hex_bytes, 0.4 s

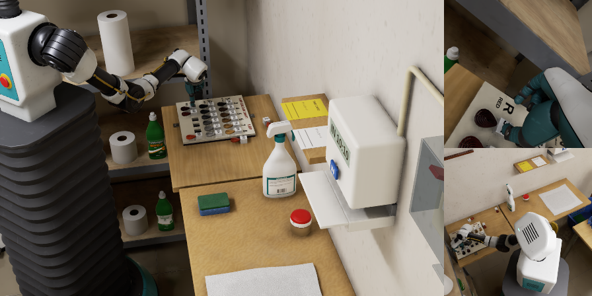R -176 1227 2053, 0 100 5, -15 -5 99, 22, tips 17 20 124, 16 70 125, 6 44 73, -10 41 65, -22 39 59. Base. Camera 2092, -3 58 81, 100 5 0

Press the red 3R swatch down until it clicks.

8137D28537F97FA800D7A7F781E8037F37F57FF8007F080D8007F3808800800800800800800
